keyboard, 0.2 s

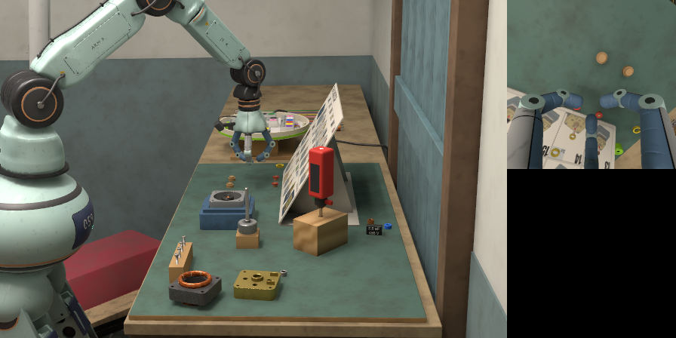R -20 611 2051, 2 100 1, 14 -1 99, 28, tips 0 -22 132, 19 11 133, -19 11 133. Base. Camera 693, -1 29 96, 100 2 0

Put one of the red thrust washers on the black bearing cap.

> d17 f6 w13 q8
